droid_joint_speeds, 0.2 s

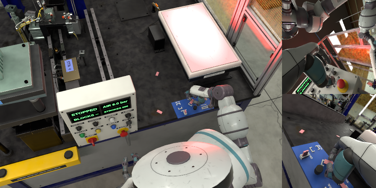R joints -8 23 46 114 60 -75 -31, 398 -593 21, 12 7 -99, 99 9 13, 2, tips 24 41 134, 27 72 135, 9 55 81. L joints -12 29 -27 128 -24 42 -7, 335 -37 181, 78 -60 14, 48 44 -76, 50, tips 21 -23 153, 30 -93 154, 6 -93 154. Torso joints 539. Base. Camera -23 203 1413, 41 -36 -84, -68 -74 -1

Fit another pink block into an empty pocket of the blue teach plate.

[0.00, -0.03, -0.03, -0.03, -0.02, 0.04, -0.03, 1.00, 0.000, 0.000, 0.000, 0.000, 0.000, 0.000, 0.000, 0.000, 0.000, 0.00, 0.00, 0.00, 0.00, 0.00, 0.00, 0.00, 0.58, 0.000, 0.000, 0.000, 0.000, 0.000, 0.000, 0.000, 0.000, 0.000, 0.000, 0.000, 0.000, 0.00]
